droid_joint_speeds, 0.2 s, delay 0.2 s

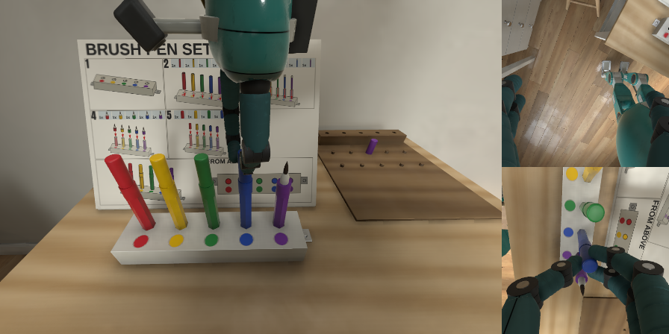R joints 82 52 -70 126 82 -90 105, 347 -101 164, 9 -1 -100, 97 -23 9, 3, tips 0 -10 145, 12 11 146, -12 9 146. L joints 6 129 22 108 -47 94 -60, 313 358 418, 0 -1 -100, 0 -100 1, 126, tips 0 75 145, 12 -74 147, -12 -74 147. Torso joints 486. Base. Head -24 37. Camera 188 -36 277, 73 -33 -60, -41 -91 0

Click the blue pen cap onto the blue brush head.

[-0.05, -0.02, -0.04, -0.01, -0.08, 0.03, 0.00, 1.00, 0.000, 0.000, 0.000, 0.000, 0.000, 0.000, 0.000, 0.000, 0.000, 0.00, 0.00, 0.00, 0.00, 0.00, 0.00, 0.00, 0.00, 0.000, 0.000, 0.000, 0.000, 0.000, 0.000, 0.000, 0.000, 0.000, 0.000, 0.000, 0.000, 0.00, 0.00, 0.00]
